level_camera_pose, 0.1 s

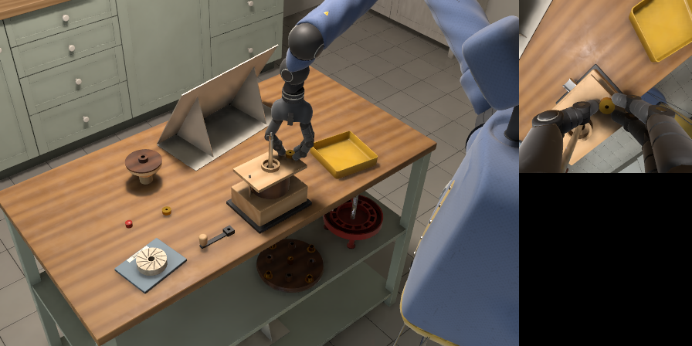R 100 1103 1409, -1 100 0, 99 1 -13, 20, tips 0 -22 176, 15 20 177, -15 20 177. Camera 2122, 1 64 76, 100 -1 0
R525776602499600500599501487020t500500500i500500500m500500500

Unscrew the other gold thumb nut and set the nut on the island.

R525776602499600500586500448019t500501500i500499500
